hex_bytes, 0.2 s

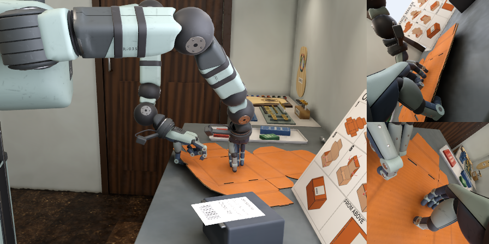R 153 376 967, 3 100 -8, 12 7 99, 28, tips 13 15 104, 20 50 103, 3 60 103, -10 65 102. L 33 366 960, 35 94 -4, -88 34 33, 32, tips 15 -8 91, 13 -69 92, 5 -37 63, -8 -34 56. Base. Camera 390, 0 25 97, 100 -1 0

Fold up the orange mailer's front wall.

8017FF80C8008008008D88008008007F085280E7FE80980D8008008007237427228738007689EE800800800800800800800800800800800800800800800
